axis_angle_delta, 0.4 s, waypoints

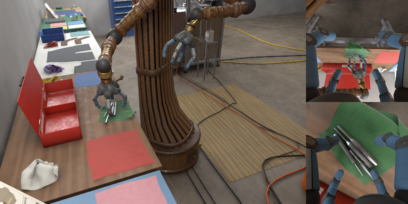R -79 -648 897, -11 17 -98, 52 -83 -21, 120, tips 0 -70 179, 70 0 179, 0 69 179, -70 0 179. L 197 -319 1109, -28 -34 -90, 95 4 -31, 139, tips 0 80 179, 79 0 179, 0 -79 179, -79 0 179. Base. Camera 715 -1546 1599, -42 75 -51, 88 47 -3

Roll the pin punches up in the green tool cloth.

right position: 1.2 -4.5 1.3; rotation: -0.88 0.48 -0.01 0.1; gripper: 12.0; thumb: 0.0 0.0 0.0; index: 0.0 0.0 0.0; middle: 0.0 0.1 0.0; ring: 0.0 0.0 0.0
left position: 0.0 0.0 -0.1; gripper: 13.9; thumb: 0.0 0.0 0.0; index: 0.0 0.0 0.0; middle: 0.0 0.0 0.0; ring: 0.0 0.0 0.0
base: 0.0 0.0 0.0
